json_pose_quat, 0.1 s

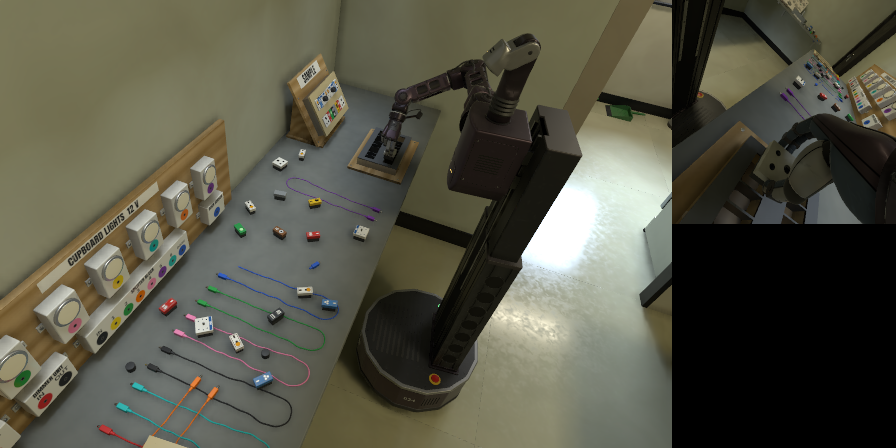R 313 -333 94, 0 0 -100, 13 99 0, 40, tips 13 13 104, 20 66 105, 5 66 105, -8 34 48, -18 34 44. Base. Camera 291 1089 1026, 10 -71 -70, -97 -23 10
{"arm": {"position": [0.313, -0.333, 0.094], "rotation": [0.001, 0.064, 0.998, 0.002], "gripper": 0.040, "thumb": [0.013, 0.013, 0.104], "index": [0.020, 0.066, 0.105], "middle": [0.005, 0.066, 0.105], "ring": [-0.008, 0.034, 0.048], "little": [-0.018, 0.034, 0.044]}, "base": [0.000, 0.000, 0.000]}

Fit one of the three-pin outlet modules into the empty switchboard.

{"arm": {"position": [0.313, -0.332, 0.091], "gripper": 0.025, "thumb": [0.014, 0.026, 0.102], "index": [0.019, 0.059, 0.104], "middle": [0.005, 0.060, 0.104]}}
